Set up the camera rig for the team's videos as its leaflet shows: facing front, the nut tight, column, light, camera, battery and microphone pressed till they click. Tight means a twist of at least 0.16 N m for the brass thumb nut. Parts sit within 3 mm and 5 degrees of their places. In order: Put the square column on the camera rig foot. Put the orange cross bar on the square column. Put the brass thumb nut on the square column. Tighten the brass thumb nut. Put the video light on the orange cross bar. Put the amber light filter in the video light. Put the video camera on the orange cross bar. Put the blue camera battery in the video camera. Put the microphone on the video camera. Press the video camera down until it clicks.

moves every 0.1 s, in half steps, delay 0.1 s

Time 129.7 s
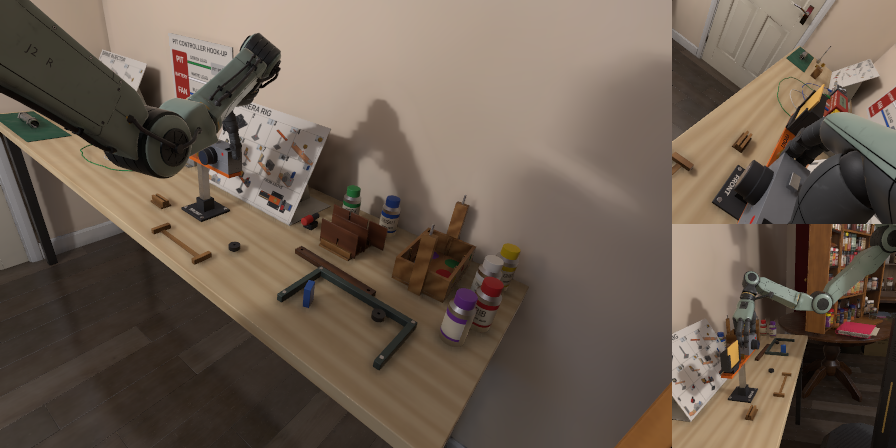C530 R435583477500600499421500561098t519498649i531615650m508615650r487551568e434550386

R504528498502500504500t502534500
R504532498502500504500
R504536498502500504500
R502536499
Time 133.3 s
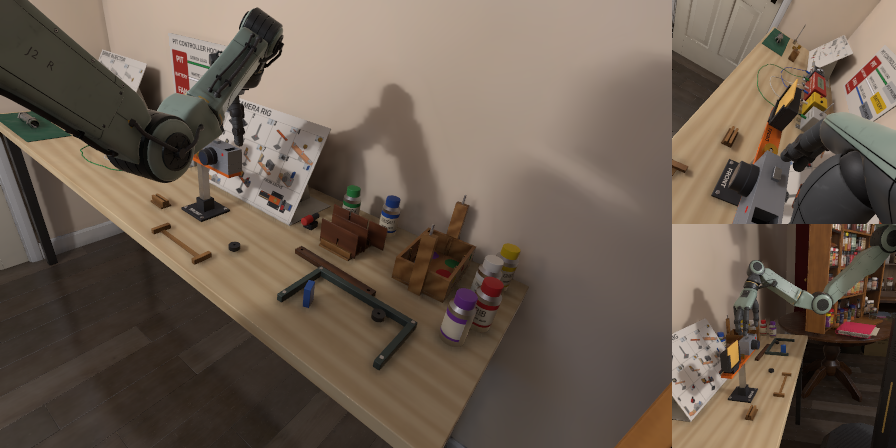C530 R440572473501600495434504575099t519500648i530619651m508617650r487548579e436552384

R549474455491560496500t500511500i501505499m500489500
R547474456495560498500t500511500m500489500
R544476455496560500500t500511500m500489500
R543480454498562501500t500509500m500489500
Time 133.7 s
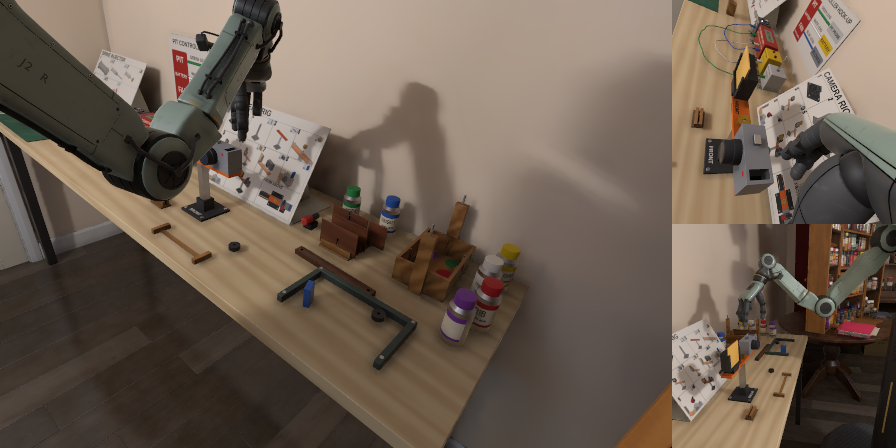C530 R452565462499599489479511597077t519516648i531623650m508601650r487548579e436556378

R543492454498562501500t500508500m500489500
R542510456496560502500t500507500m500490500
R546528459496560505500t500499500i500495501m500499500
R550546459491560505500t501508498i499489501m500496498r500500498
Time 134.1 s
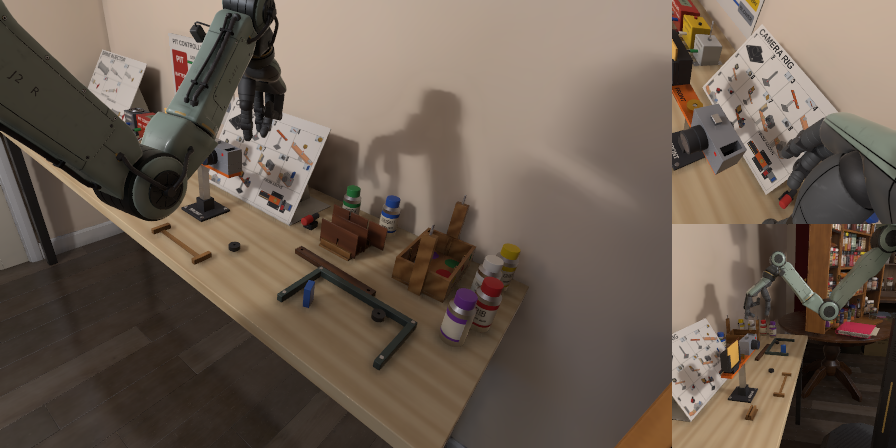C530 R462563452492599490525512596060t519526648i531624650m508587650r487548579e436561372

R553560455491560505500t500498500i500497500m500497500r500500501
R554564452492560502500t500500501i500499499r500500501
R554566448493560499500t500498501i500497499
R553566442492560498500i500492499
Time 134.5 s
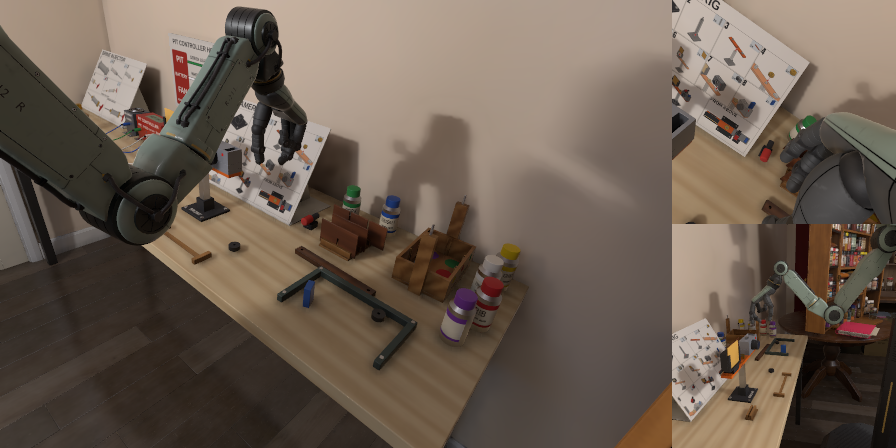C530 R473574443483598491565518574054t519527648i531617650m508584650r487548579e434567364

R551568436493560495500t500502500i500490500
R553568430495560491500i500490500
R552570424496560489500i500490500
R549572419497560486500i500490500
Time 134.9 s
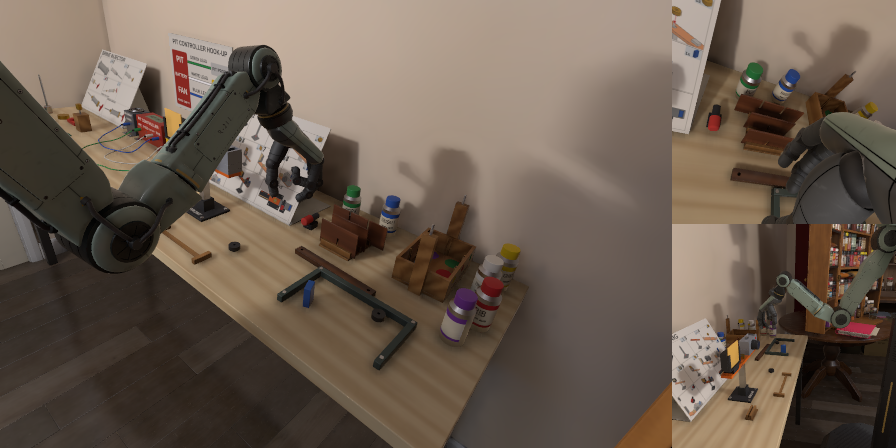C530 R485588429482598495591518536047t520529649i531605650m508583650r487548580e431572354

R547572415498558483500i500490500
R544572414497554481500i500489500
R538568423498546483500i500489500
R527564437499534485500t500505499i500499500m500497499
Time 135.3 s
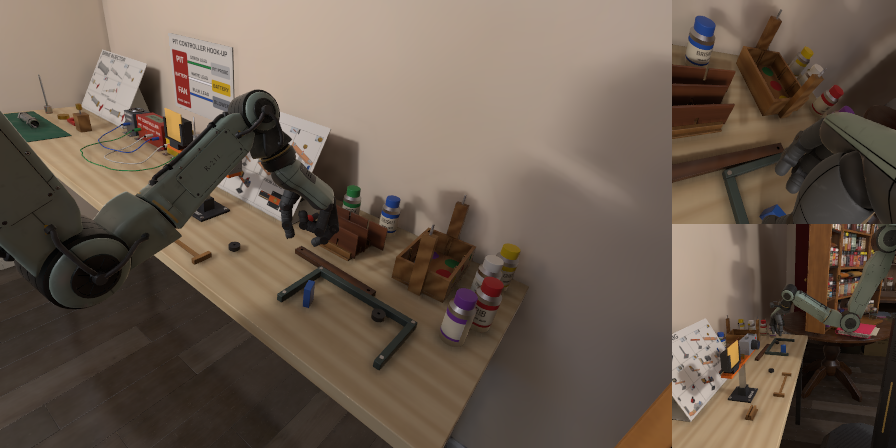C530 R496604411492600500599508493040t519529649i531592650m508583650r487548580e425577343

R516554459499522489500t501517496i499496499m500492497r500500497
R507538480497510495500t500499500i500498500m500501500r499500500
R501522493i500496500r500500501
R500508500499500498500i501497501
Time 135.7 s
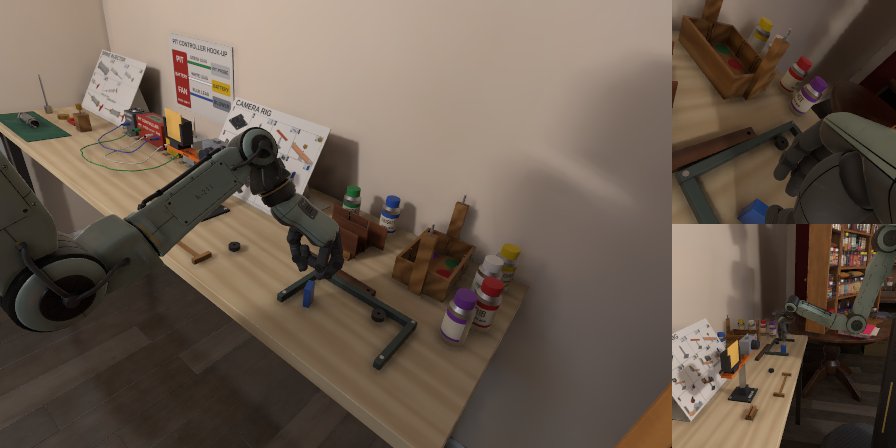C530 R500615402499600501597501475024t520539647i530586649m508579648r486548578e422579337

R500502500
hold
hold
R498510501
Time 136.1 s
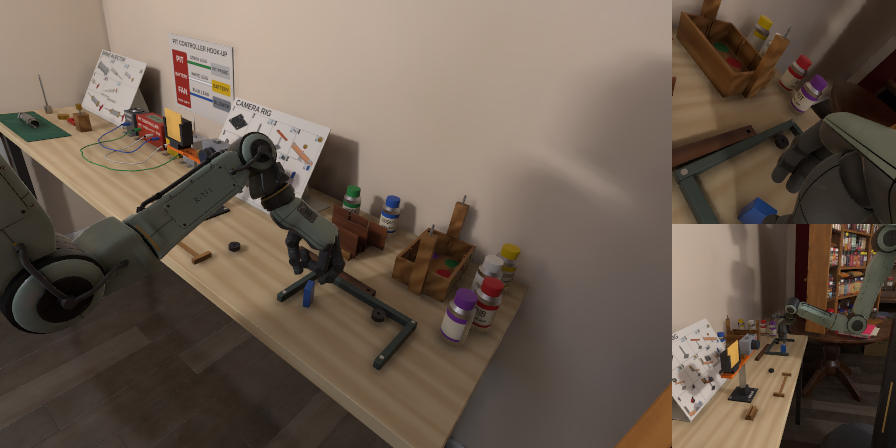C530 R500616401500600500597500475035t519529649i531583650m508583650r487549580e422579336

R498522501t500502500i500497500m500499500
R499534498t500506500i500494500m500496500
R499538498i500494500
R499530498t500505500i500494500m500496500
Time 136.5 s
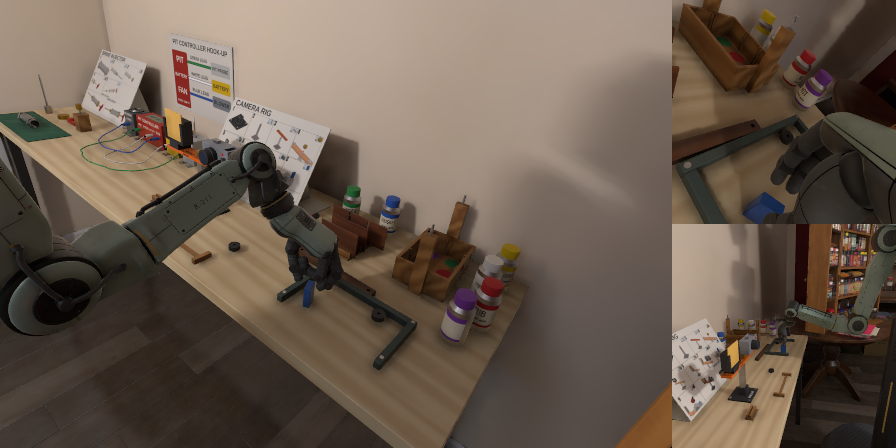C530 R500622401500600500597500475028t519533649i531579650m508581650r487549580e421579336

R500516500t500504500i500494500m500496500
R500508500t500504500i500494500m500496500
Rt500504500i500494499m500496500
Rt500504500i500493499m500496500
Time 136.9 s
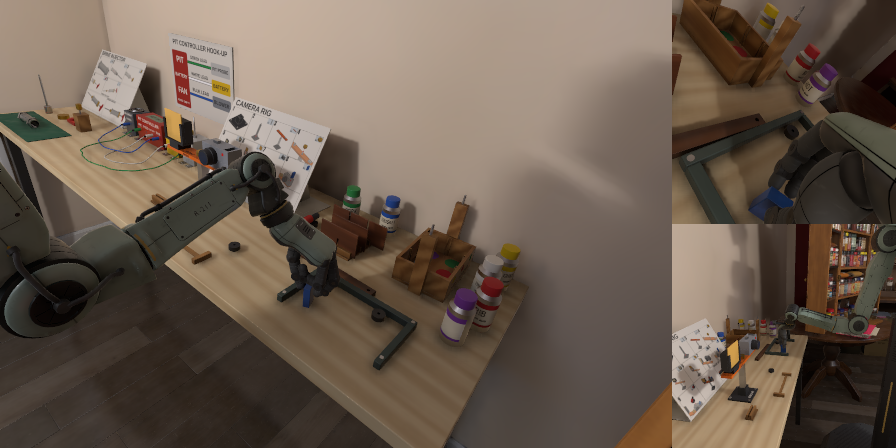C530 R500625401500600500597500475017t520538649i531572650m508576650r487549580e420579335

Rt500499500i500498500m500496500
Rt500499500i499500500m500496500
Rm500495500
Rm500495500
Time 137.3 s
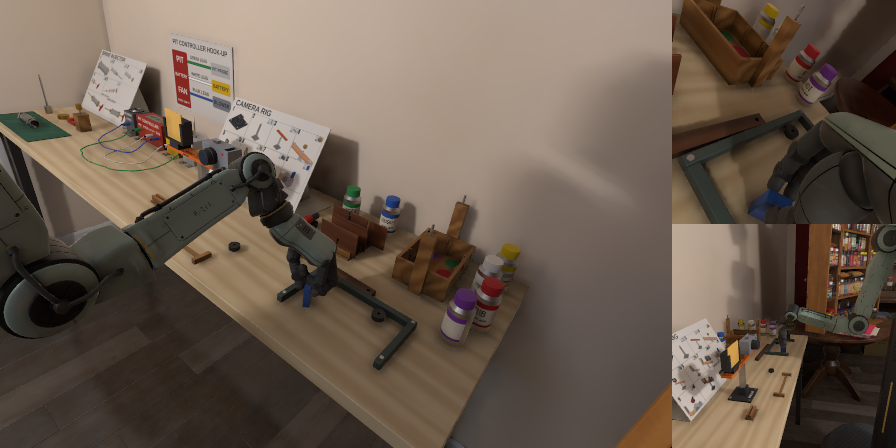C530 R500625401500600500597500475014t519538649i531569650m508572650r487549580e420579335

Rt501505499i500497499m500499499
Rt501514496i499494498m500497498r500500497
Rt502521494i499491497m500494497r500500496
Rt502521493i498490496m499492496
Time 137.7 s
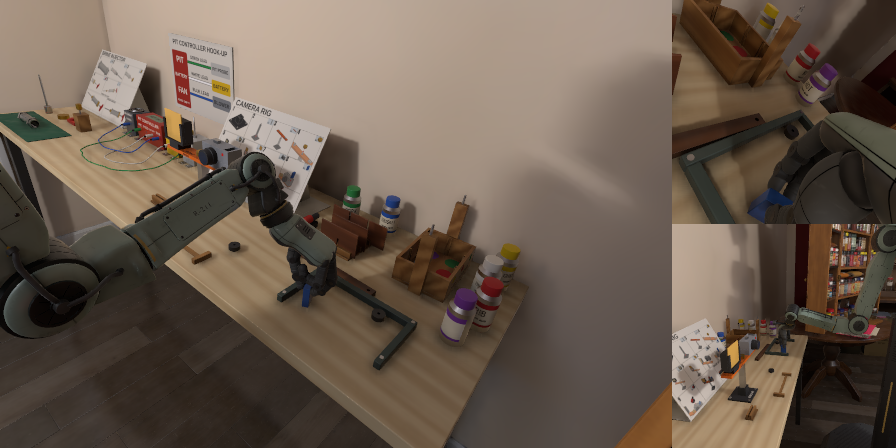C530 R500625401500600500597500475011t519540648i531569650m508570650r487549578e420579335

Ri498489497m499491496r500500497
Rr500500497
Ri498489496r500500497
Rr500500497
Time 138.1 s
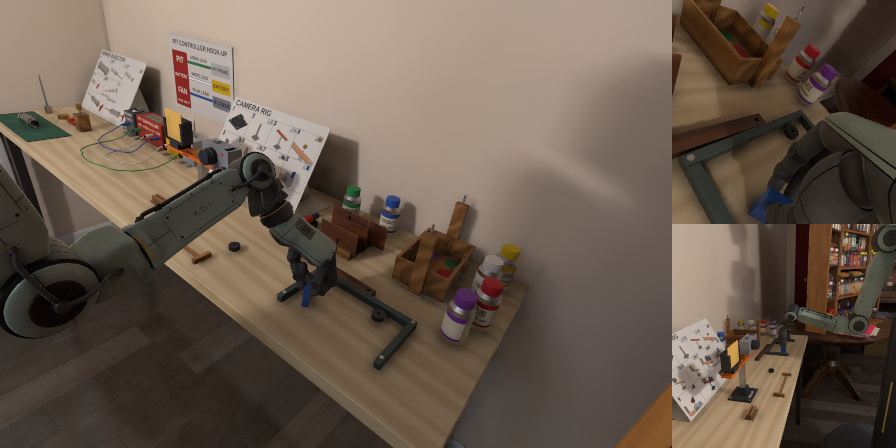C530 R500625401500600500597500475010t519541648i531569650m508570649r487549574e420579335

R500498500r500501497
R500490500
R500480500r500501497
R499464503
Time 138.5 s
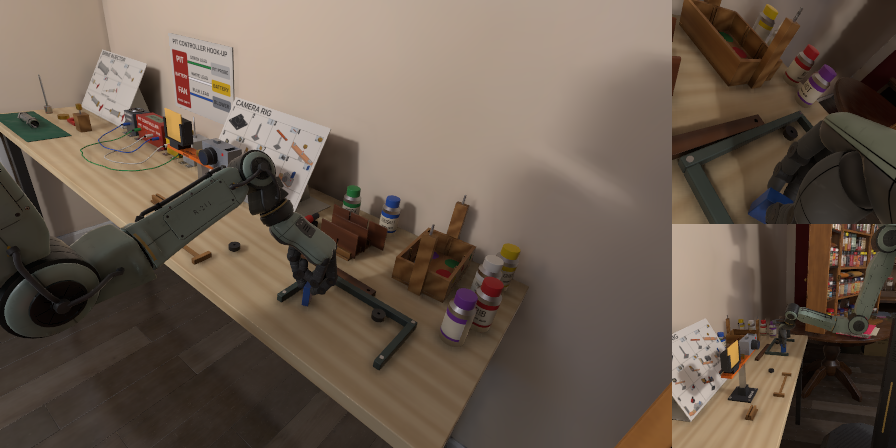C530 R500623401500600500597500475010t519541648i531568650m508570649r487550571e420579335

R497448506499496503500
R489438522498486508500t502519494r500502498
R479438541498476513500
R470438562498464517500
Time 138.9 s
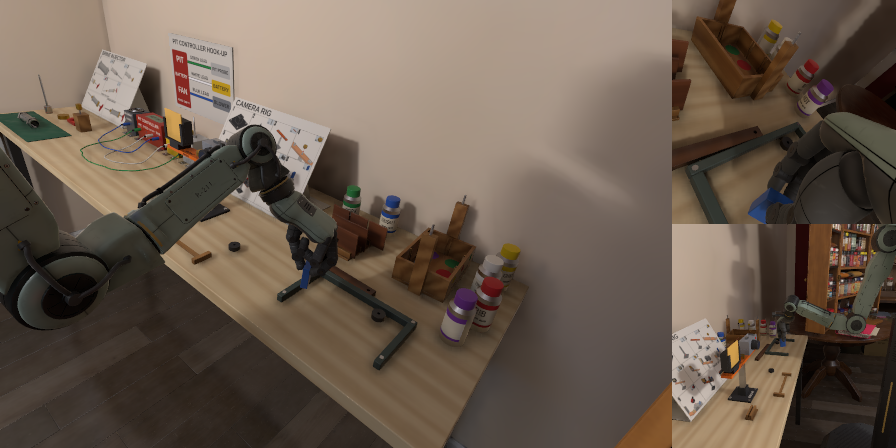C530 R499614403498600500598502480010t519541648i531568650m508570649r487550568e422579337

R461442574498452522500
R454444578499446523500
R453446576501444522500
R452446574503442519500
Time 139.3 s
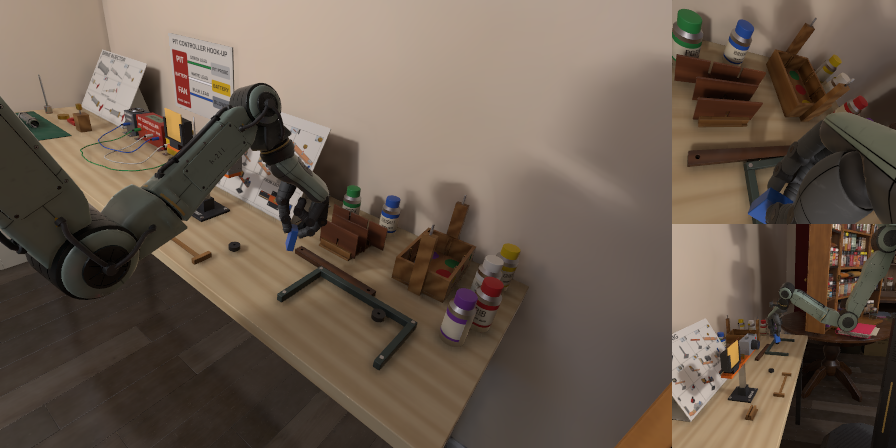C530 R488600420482598494597518518010t519541648i531568650m508570649r487552567e427575347

R451446570504440516500
R450446564505440513500
R448448560506442511500
R448450556508442510500
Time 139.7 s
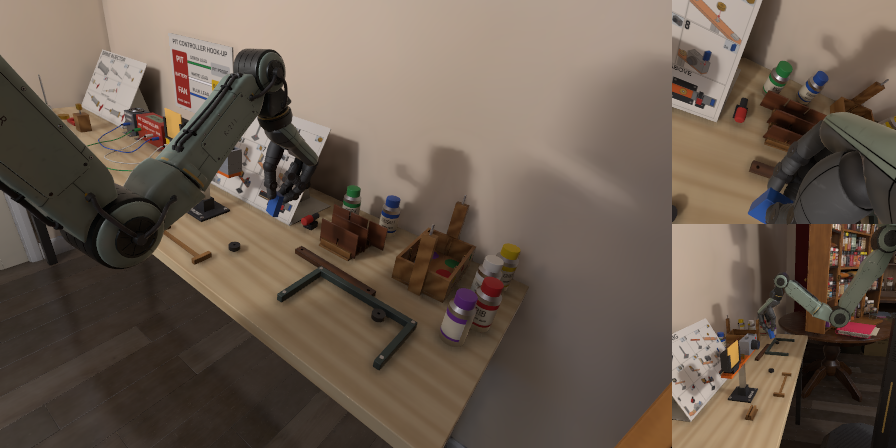C530 R477588435477596487577527558010t519541648i531568650m508570649r487552567e432570357

R451450552509440509500
R453448548510440506500
R453450544511440503500
R451452540513440502500
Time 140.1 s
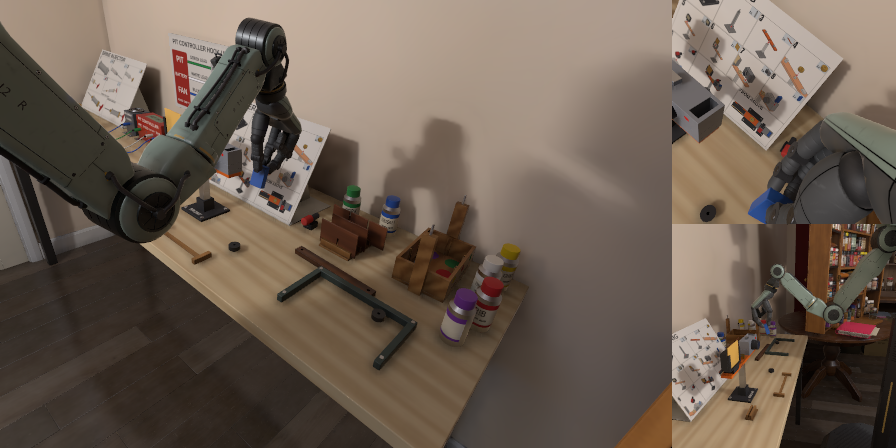C530 R466577446480596482542525587010t519541648i531568650m508570649r487552567e435565366

R452452538514442501500
R454452532515442499500
R455454529517442498500
R457458530517442498500
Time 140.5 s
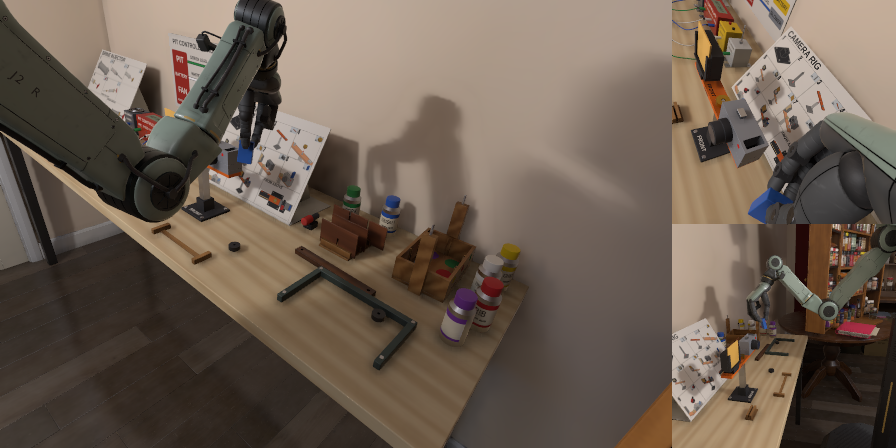C530 R456566453489598485500515599010t519541648i531568650m508570649r487552567e437561372

R463468532514442497500
R469482535512442498500
R474494539511442499500
R476504543509444500500
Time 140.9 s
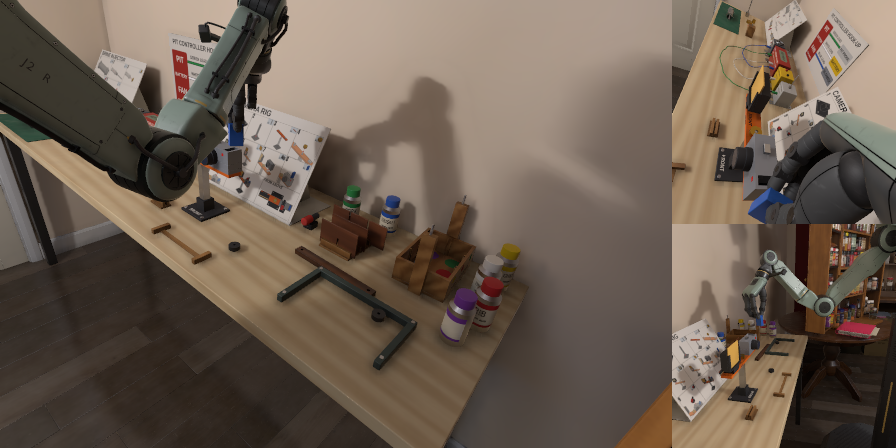C530 R449561460496600491462507592010t519541648i531568650m508570649r487552567e438555379

R477510545509446500500
R482516537509454500500
R486518528510464501500
R491518516508478502500
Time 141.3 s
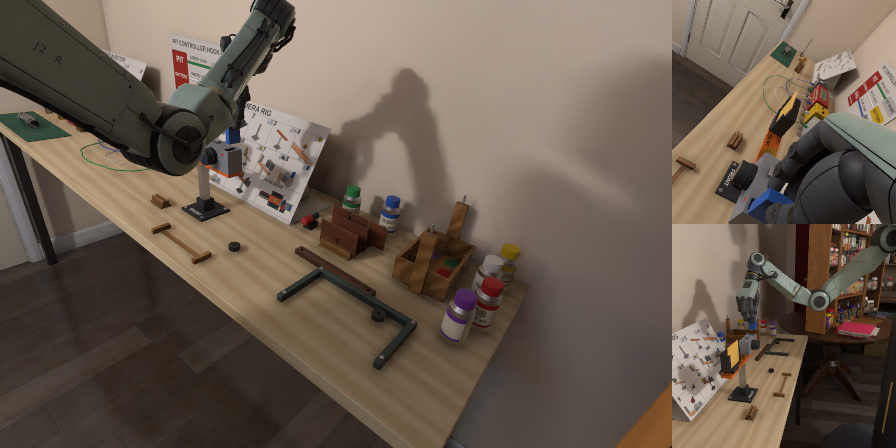C530 R444563470500600498426501568010t519541648i531568650m508570649r487552567e439548386

R495514507503490501500
R498508501502496499500
hold
hold
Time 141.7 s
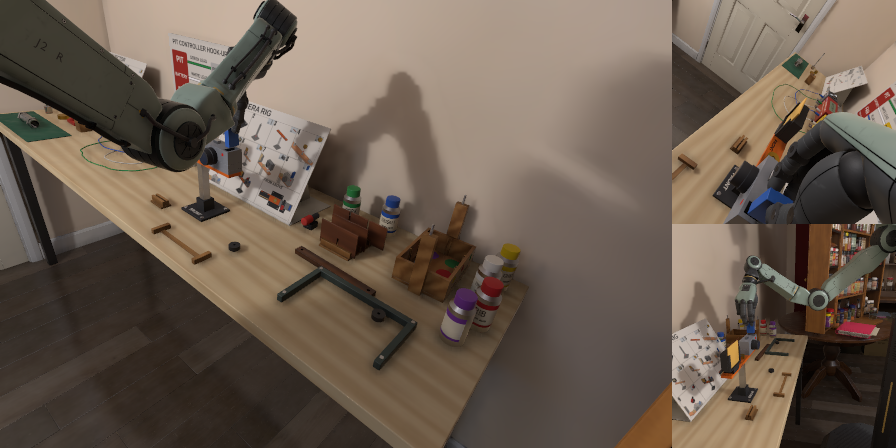C530 R443566472500600500421500561010t519540648i531568650m508570649r487552567e439547387

hold
R499500498500508504500
R497502499500514509500
R498502501501510506500
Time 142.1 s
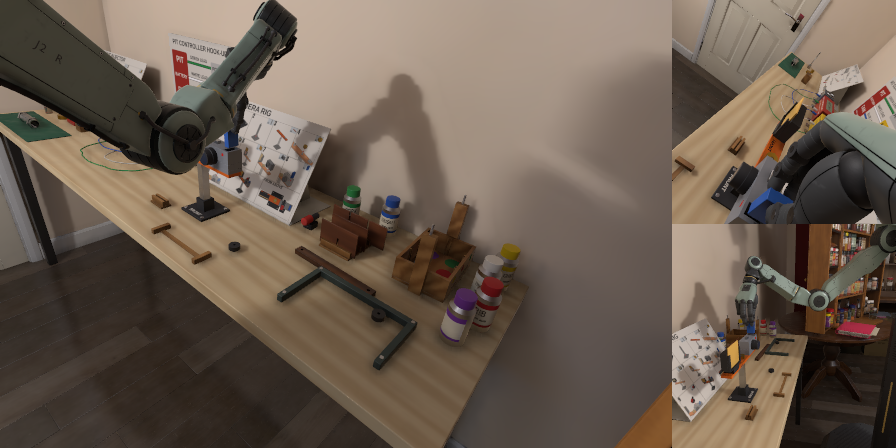C530 R443566472497600501424498564010t519541648i531568650m508570649r487552567e439548386

R500500500
hold
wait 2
R502500499
R502504499
